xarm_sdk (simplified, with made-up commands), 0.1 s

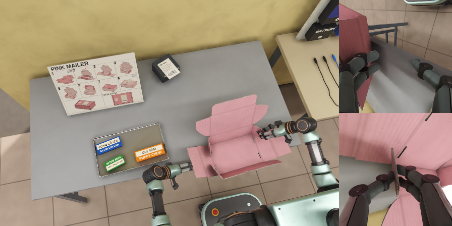R 466 -115 858, 23 55 -80, -61 72 33, 0, tips 0 -8 145, 12 6 146, -12 7 146. L 372 304 839, 11 -69 -72, 1 72 -69, 55, tips 0 37 145, 12 -36 147, -12 -36 147. Base. Camera 145 444 2185, 37 -9 -93, -21 -98 1
right.set_servo_cartesian([466.3, -115.0, 858.4, 157.8, 30.3, -151.5])
right.set_gripper_position(0)
right.move_thumb(0.0, -7.5, 144.8)
right.move_index(11.5, 5.7, 146.4)
right.move_middle(-11.5, 6.7, 146.1)
left.set_servo_cartesian([371.8, 303.6, 839.3, -136.0, 5.1, -176.2])
left.set_gripper_position(374)
left.move_thumb(0.0, 36.7, 145.2)
left.move_index(11.5, -35.9, 146.7)
left.move_middle(-11.5, -35.8, 146.9)
base.move(0.0, 0.0, 0.0)

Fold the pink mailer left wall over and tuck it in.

right.set_servo_cartesian([458.1, -115.6, 852.6, 162.8, 38.8, -148.6])
right.move_thumb(0.0, 17.2, 129.8)
right.move_index(11.5, -16.2, 134.4)
right.move_middle(-11.5, -12.0, 135.6)
left.set_servo_cartesian([371.6, 303.5, 839.4, -136.0, 5.2, -176.2])
left.set_gripper_position(376)
left.move_thumb(0.0, 36.8, 145.2)
left.move_index(11.5, -35.3, 146.6)
left.move_middle(-11.5, -36.3, 146.6)
base.move(0.1, 0.0, 0.0)
